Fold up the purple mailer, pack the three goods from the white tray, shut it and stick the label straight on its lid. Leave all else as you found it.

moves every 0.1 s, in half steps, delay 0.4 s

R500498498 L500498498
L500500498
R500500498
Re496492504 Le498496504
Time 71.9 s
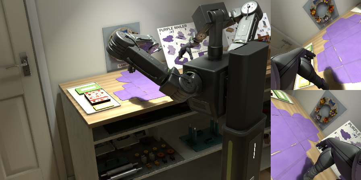C523 R567656721500600500430500571080t513490603i518589604m503590605r489590602l476588586e648583679 L496648653500600500570500429081t513510603i518411604m503410605r489410602l476412586e479587570

Re494486506 Le496490504
Re492480508 Le496486506
Re490478509 Le494484508
Re489476511 Le495482510
R502500496e489474515 Le493480512
Re489472517 Le493478512
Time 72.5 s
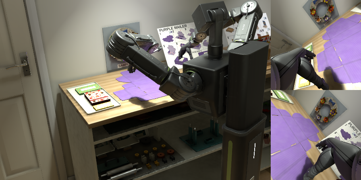C523 R567656721500600500430500571080t513490603i518589604m503590605r489590602l476588586e647581679 L496648653500600500570500429081t513510603i518411604m503410605r489410602l476412586e479585570

Re489474521 Le493476514
Re489476523 Le493474516
Re491478526 Le493472518
Re493480528 Le491472519
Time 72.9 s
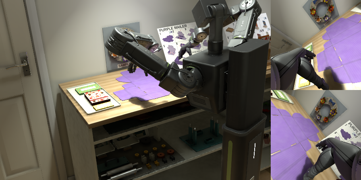C523 R567656721500600500430500571080t513490603i518589604m503590605r489590602l476588586e646577681 L496648653500600500570500429081t513510603i518411604m503410605r489410602l476412586e478582572

R500500498e496484530 Le491472520
Re498488530 Le491474520
Re500490530 Le491474520
Re500492530 Le491474520
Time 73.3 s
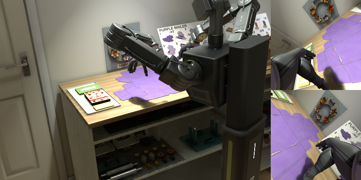C523 R567656721500600500430500571080t513490603i518589604m503590605r489590602l476588586e645573685 L496648653500600500570500429081t513510603i518411604m503410605r489410602l476412586e477577575

Re499492528 L502500496e491474522
Re499494528 Le491476522
Re499494526 Le491476522
Re497492524 Le493478522
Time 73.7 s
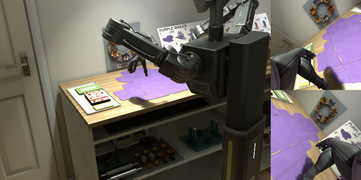C523 R567656721500600500430500571080t513490603i518589604m503590605r489590602l476588586e645571690 L496648654500600500570500428081t513510603i518411604m503410605r489410602l476412586e475572578

Re495490522 Le493480520
Re493490520 Le493480520
Re493488518 Le493480520
Re491488519 Le495482520
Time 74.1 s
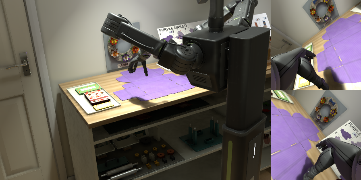C523 R567656721500600499430500571080t513490603i518589604m503590605r489590602l476588586e645569694 L496649653500600500570500429081t513510603i518411604m503410605r489410602l476412586e474568582

Re491486517 L500498498e495482518
R502496498e489486515 Le495484518
Re489486513 Le497486516
Re489486511 Le497488512
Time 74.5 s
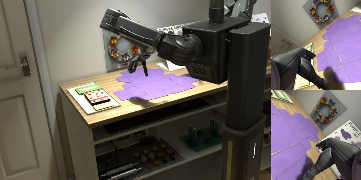C523 R567656721500600500430500571080t513490603i518589604m503590605r489590602l476588586e644567698 L496649653500600500570500428081t513510603i518411604m503410605r489410602l476412586e473564585

Re490490509 L500498496e499490510
Re490492507 Le498492508
hold
Re492494504 Le498496504
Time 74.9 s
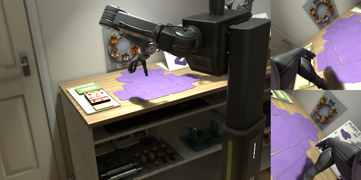C523 R567656721500600500430500571080t513490603i518589604m503590605r489590602l476588586e642565700 L496649654500600500570500428081t513510603i518411604m503410605r489410602l476412586e472562588

hold
hold
hold
hold
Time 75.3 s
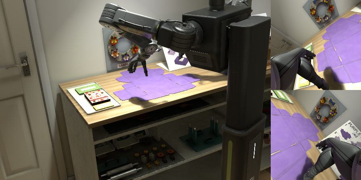C523 R567656721500600500430500571080t513490603i518589604m503590605r489590602l476588586e641564701 L496649653500600500570500429081t513510603i518411604m503410605r489410602l476412586e472561589

B499500498
B495502488
B489506471
B482509454
L504494492 B479511446
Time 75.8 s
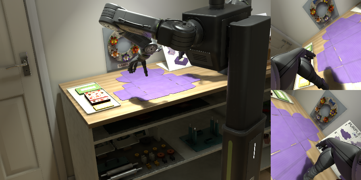C523 R567656721500600500430500571080t513490603i518589604m503590605r489590602l476588586e642564701 L496649653500600500570500428081t513510603i518411604m503410605r489410602l476412586e472561589

B479511447
B483509457
B490505474
hold
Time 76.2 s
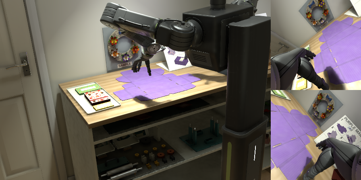C523 R583656717500600499438501578080t513490603i518589604m503590605r489590602l476588586e658564686 L505649657500600500562500422081t513510603i518411604m503410605r489410602l476412586e476560596

hold
R498500500
hold
hold
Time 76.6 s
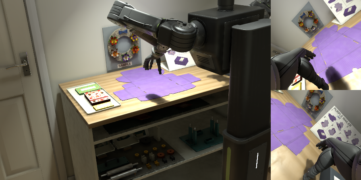C523 R600656709500600500446500584080t513490603i518589604m503590605r489590602l476588586e668563675 L516648658500600500554500416081t513510603i518411604m503410605r489410602l476412586e480561601

hold
hold
hold
hold
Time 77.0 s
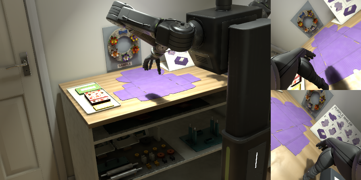C523 R599656710500600499446500584080t513490603i518589604m503590605r489590602l476588586e668564675 L516648659500600500554500416081t513510603i518411604m503410605r489410602l476412586e479560601

hold
hold
hold
R504496500
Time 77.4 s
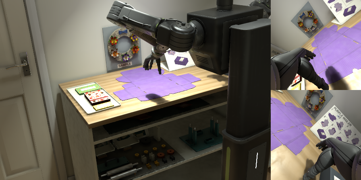C523 R599656710500600500446500584080t513490603i518589604m503590605r489590602l476588586e668563675 L516648659500600500554500416081t513510603i518411604m503410605r489410602l476412586e479560601

R513490509504502498500
R529482520508506496500
R548472530510510493500e535500476
R566466535512514491500e548506465
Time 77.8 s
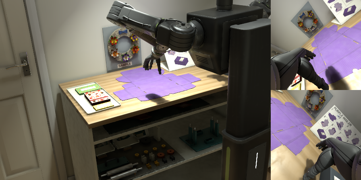C523 R599656710500600500446500584080t513490603i518589604m503590605r489590602l476588586e668563675 L516648658500600500554500416081t513510603i518411604m503410605r489410602l476412586e479560601

R578464536512516491500e558514457
R582466532509516489500e563526451
R577472522506516492500e561542449
R563482511502512494500e557560449
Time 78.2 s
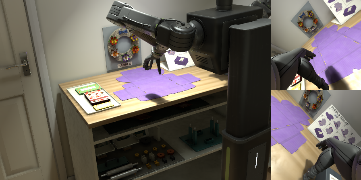C523 R605653714502600504449498586080t513490603i518589604m503590605r489590602l476588586e674563671 L516648659500600500554500416081t513510603i518411604m503410605r489410602l476412586e479560601

R538492496496506496500e544574456
R507502484492496498500e532592464
R473508473488486503500e513606477
R440508467486476507500e495612490
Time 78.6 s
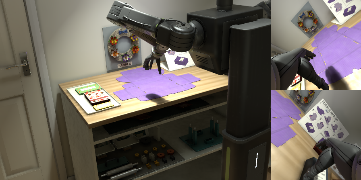C523 R619648720508599508458496591080t513490603i518589604m503590605r489590602l476588586e685570662 L516648659500600500554500416081t513510603i518411604m503410605r489410602l476412586e479561600

R406502463486464509500e472612507
R382494460488454509500e453606522
R368482457490448509500e440590535
R368472457494446508500e432572542
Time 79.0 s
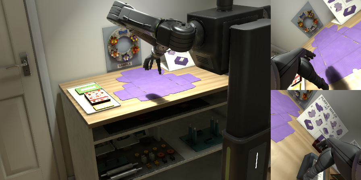C523 R619648718507600503456500590080t513490603i518589604m503590605r489590602l476588586e689586657 L516648659500600500554500416081t513510603i518411604m503410605r489410602l476412586e479560600

R376464458500448506500e428554544
R392462460502452506500e436538539
R414464464504460504500e444524533
R436470471504470504500e457512526
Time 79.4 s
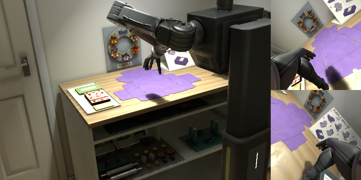C523 R600648711503600497434504575080t513490603i518589604m503590605r489590602l476588586e680603662 L516648659500600500554500416081t513510603i518411604m503410605r489410602l476412586e479560601

R461480482502480502500e473510515
Re486506509
hold
hold
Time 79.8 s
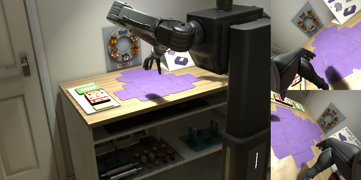C523 R582642705501600499416501554080t513490603i518589604m503590605r489590602l476588586e670608668 L516648659500600500554500416081t513510603i518411604m503410605r489410602l476412586e479560601

hold
hold
hold
R500498496
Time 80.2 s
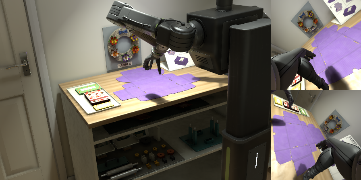C523 R578640704500600499412501548080t513490603i518589604m503590605r489590602l476588586e668608669 L516648659500600500554500416081t513510603i518411604m503410605r489410602l476412586e479560601

R500496494
hold
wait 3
L498498504500502500500
L497498518498506502500e496518502
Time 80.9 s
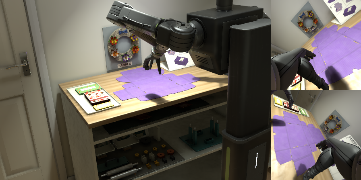C523 R578640703500600499412501548080t513490603i518589604m503590605r489590602l476588586e669608669 L516648659500600500554500416081t513510603i518411604m503410605r489410602l476412586e479560601

L494494538496510504500e494536504
L487492559492514506500e490558505
L474490573488516507500e488570501
L456492576484518505500e486584495
Re498502502 L434498572480520503500e487594491
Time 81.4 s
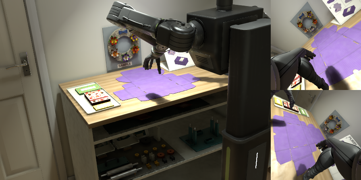C523 R578640703500600499412500548080t513490603i518589604m503590605r489590602l476588586e669608669 L515648662499600498551499414081t513510603i518411604m503410605r489410602l476412586e479563601

L413506557476522497500e489602485
L392520536472520493500e491602476
L380534510471520487500e495600474
L377546488473520481500e496590468
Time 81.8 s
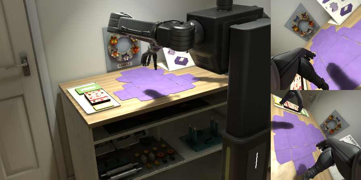C523 R578640704500600499412500548080t513490603i518589604m503590605r489590602l476588586e669608669 L509647675495599489542492410081t513510603i518411604m503410605r489410602l476412586e477576601

L384554470477518479500e498580468
L402554459483516481500e501566472
L426546460487512485500e503550476
L452532468493508488500
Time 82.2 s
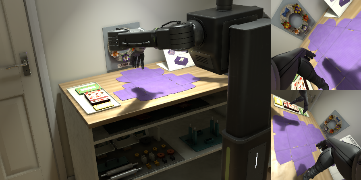C523 R578640704500600499412500548080t513490603i518589604m503590605r489590602l476588586e669608669 L491651678499596473530474408081t513510603i518411604m503410605r489410602l476412586e476592597

hold
L492506492
hold
hold
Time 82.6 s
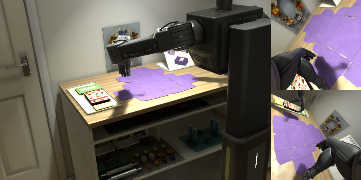C523 R578640703500600499412501548080t513490603i518589604m503590605r489590602l476588586e669607669 L477659672507593464519463409081t513510603i518411604m503410605r489410602l476412586e476601592

hold
hold
hold
L502496496
L502496494
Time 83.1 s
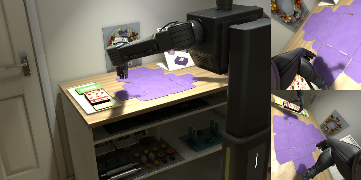C523 R578640703500600499412501548080t513490603i518589604m503590605r489590602l476588586e669608669 L476660672508593464518463409081t513510603i518411604m503410605r489410602l476412586e476602591

hold
hold
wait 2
Lt512493502i500495498m500498500
Lt538470498i502485492m500488498r499495498l499499499
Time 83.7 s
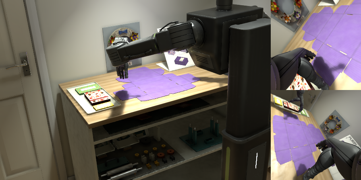C523 R578640703500600499412501548080t513490603i518589604m503590605r489590602l476588586e669608669 L476660671508593464518463409081t513510603i518411604m503410605r489410602l476412586e475602591

Lt550444484i503478487m500477493r498486494l497497498
Lt536427467i504475481m500469485r497474485l494491493
Lt503430461i503483485r497479487l492486488
Lt484452472m500487490r498484487l493487487
Li501496495m500493494r499492492
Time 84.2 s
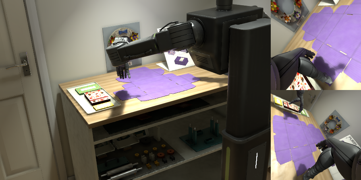C523 R578640703500600499412501548080t513490603i518589604m503590605r489590602l476588586e669608669 L476660671508593464518463409074t549485602i519399599m503399603r489404600l476413586e475602591

Lm500495496
Lt494497499m500497497
Ri499500500m500496500r500499500 Lt497499500i500497496
Ri498500500m500476497r500485501l500495502 Ll499498497
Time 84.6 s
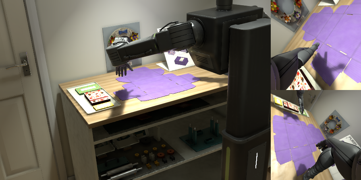C523 R578640703500600499412501548080t513490603i518589604m503590605r489590602l476588586e669608669 L476660671508593464518463409024t552416563i522384587m503375589r486381584l468400576e475602591

Ri496500500m501455480r500459492l503472506 Li500499498m501500500
Ri496500500m501455466r502447467l506450491 Li501496495m501497497
Rm501472462r502462457l506452467 Lm500497496
Rr502485463l502472461
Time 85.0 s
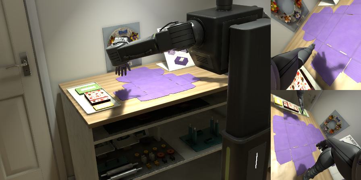C523 R578640703500600499412501548080t513490603i517589604m503582605r489586603l476587586e669608669 L476660671508593464518463409022t547413563i522383586m503374589r486379582l467399575e475602591

Rl501495473 Lm500500499
Rl500501492 Lm500501500
R498502500t500502501i500498501m500500499r500500498l501501496 Lm500501500
R487522519498508496500t500507501i500493499 L498500500m500496495
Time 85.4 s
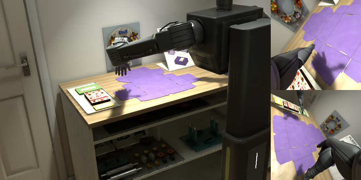C523 R578640703500600499412501548060t513489603i513588604m505537566r491534562l482531561e669608669 L476660671508593464518463409023t547413563i522382585m504373588r486379582l467399575e475602591

R474548541493516490500t500510498i500488494 L494502504i500498497m500495494
R465570560489524487500t500512494i500487489 L490506509i499500500
R460578568487526487500i500489488 L490510509i500501500
R456580570489528487500i500497494 L492516508m500501500
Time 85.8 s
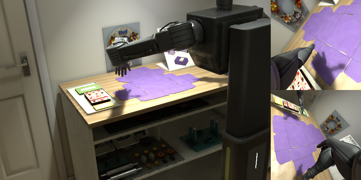C523 R578641704501600499413501549057t513491604i513584605m505537563r492534556l482533550e668608669 L476660671508593464518463409022t547413563i522382584m504376591r486379582l467399574e475602591

R454578573489528485500i500497496 L494518504i501497496m500497497
R452580577489530483500t499496490 L494522502
R450580583489532483500t499500488 L494524502
R454580573491528484500 L496528502m500500499
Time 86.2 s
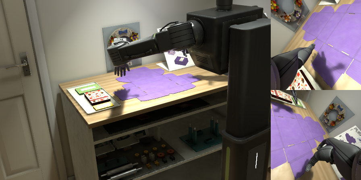C523 R571653716508599491421512561031t514509605i513569593m505537563r492534556l482533550e654616673 L474662673508593463518463409021t547413563i522384587m504374590r486379582l467399574e477602593

R463576558493524488500t500504494 L498530500m500500499l500498498
R478572533496514492500t500503497 L500536498
R491566515500508496500t500504500i501495499m500500499r500500499 L502542496m500501500l499498497
R498558504t500499500i500500501r500499500 L504550496m500497496
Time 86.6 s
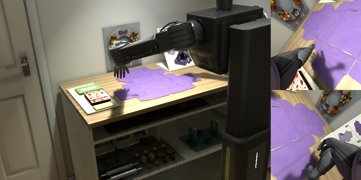C523 R563667729515597481435524572032t513507594i513568591m505537563r492534556l482533550e633619676 L473666674508593464518463409023t547413563i522382585m504372587r486379582l467398574e478604595

R502552500t500501499i500501500r500499500 L504554496
R500544496r500500501 L504550496
R502536492m500500501r500501500 L506542496l500498498
R499524486 L510528491
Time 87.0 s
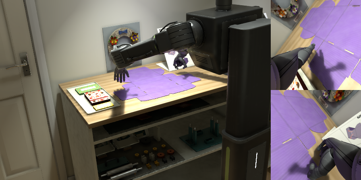C523 R561679734517596478441528575027t513511592i514565591m505537562r492534555l482533550e622620675 L473673674508593463518463409022t547413563i522382585m504376591r486379582l466397573e481607596

R499514482 L513516489
R499506478 L519508487l500499498
R501502474i500500501 L521504485m502498497
R506502466 L523502475
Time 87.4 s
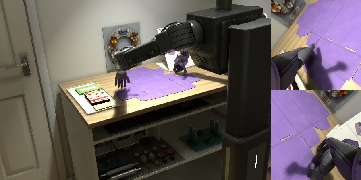C523 R560686733517596478441528576028t513511590i513568591m505537563r492534556l482533550e620622674 L473681674508593463518463409023t547413563i522382585m503374589r486379582l466397572e483611597

R514502457 L526502463m503499498l500499499
R527502443 L531500442l500499499
R536502426 L538500426m502500499e465500438
R545502409 L545500409i500498497m502501499l500499498
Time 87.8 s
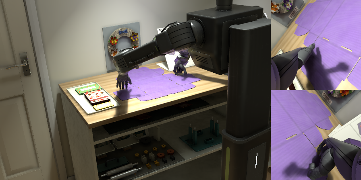C523 R560687729517596479441527576028t513511590i513568591m505537563r492534555l482533550e623624673 L476682672507593465519464409024t547413563i522382584m502371586r486379582l467397572e482612594

R553502397i500500501e591514475 L549500397m502503502
R554502391i500500502 L552500391m502501498
R556502389 L554500389l500499499
R553502395 L553500395m500501499
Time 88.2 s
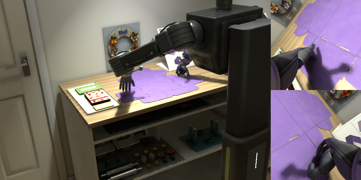C523 R565687719516596480441526576028t513511590i513568591m505537563r492534556l482533550e635628669 L482682661507593465519464409024t547413563i522382584m504371585r486379582l467396571e476612583

R549504403 L547500405m500501499
R540504420 L538498422m499500499l499499498
R533502438 L529498438m499500500
R520492463 L516484467m499501502
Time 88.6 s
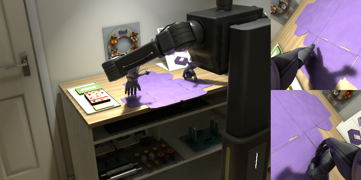C523 R574686701516597480441526576028t513511590i513568592m505537563r492534556l482533550e651629664 L491682643507593465518464409024t547413563i522382584m505371583r486379582l467396572e471612568

R507478490 L505470490m499501503l500499499
R491462517 L510466497502502500500m500501504l500499499
R476448539500500500500i500500499e474478535 L523472489506506502500m500501503
R455440566502502502500e453460559 L558482463518510503500m500500501l500499498e496492464
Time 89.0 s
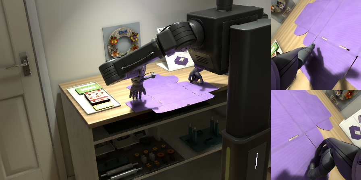C523 R579686690516596479441526576028t513511590i513568592m505537563r492534556l482533550e659628661 L496682632507593464518463409024t547413563i522382584m504371583r486379582l466397572e470611559

R437436589504504502500e431454568 L593490435530516504500m500500499
R421444602504506504500e411454567 L618494418538518504500m500499499
R413456607e395466556 L630496413540516504500l500499499
R409472603502506502500e384478540 L630504421540512502500l500499499
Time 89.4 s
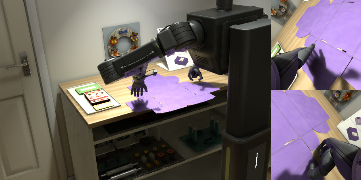C523 R576679695516596479441527576028t513511590i513568592m505537563r492534556l482533550e655625666 L500677630505594468516467407024t547413563i522382584m504372587r486379582l466396571e469610556

R405488597502506502500e371486527 L629514431538508502500
R401504591502506502500e359484513 L627528443536506500500i500501500l500499498
R402514583502506502500 L630540451534506500500
R427514558504504500500 L634554457534504500500
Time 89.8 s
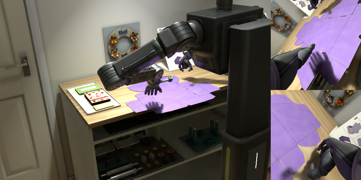C523 R562671713515597479443525578028t513511590i513568592m505537563r492534556l482533550e639618676 L520677617500599490508490401024t547413563i522382584m504371586r486379582l467396571e471613545

L632560463532504500500i500496495l499499499
L601544473524502501500
L557522485
Ll500499499
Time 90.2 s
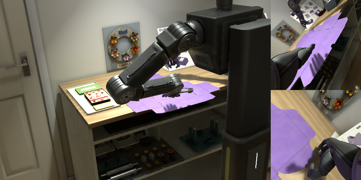C523 R545672728514597478445526580028t513511590i513568592m505537563r492534556l482533550e615615677 L542683610499599510505510401023t547413563i522384587m504371586r486379582l467397572e482627539

hold
hold
L498500500
R502506500 L498508500
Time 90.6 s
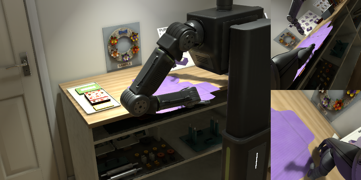C523 R544673729514597480446524580028t513511590i513568592m505537563r492534556l482533550e612615677 L555689606499598521504521402024t547413563i522382585m504371586r486379582l466396571e491636537

R502522506 L496522506500502500500
R501538510498502500500 L494534508
R501544510496502498500 L496538506e501504512
R500544506 L498534502
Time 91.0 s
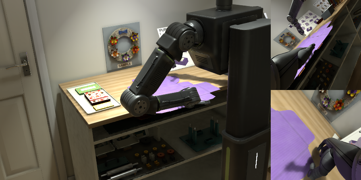C523 R544673729514597480446524580028t513511590i513568592m505537563r492534556l482533550e612615677 L554689607499598521504521402024t547413563i522382585m504371586r486379582l466396570e491636537

R502540502496500496500 L502526498
R504534496496500496500 L502518498i501498497
R506524492494500496500 Li501500500
R507514488492500494500 Li501499498
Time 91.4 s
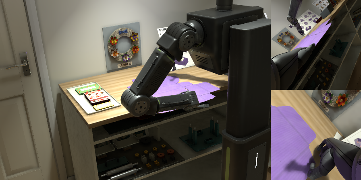C523 R544680731514597478446526580028t513511590i513568592m505537563r492534556l482533550e607615675 L553695608499598521503521402024t547413563i522382584m504371585r486379582l466396570e492636538

R509504481490500493500 Li500498497
R513498475487500491500 L500502498
R514494469485500489500 Li500497496m500502502
R515492471485500489500
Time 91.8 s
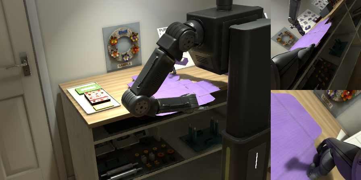C523 R544685730517595474447530579028t513511590i513568592m505537563r492534556l482533550e602615673 L553697608499598521503521402025t547413563i522382585m504370584r486379582l466396570e492637538

R511494479490500493500 Li501497496r499500500
Lm500503503
Rm501500499
Ri500499499
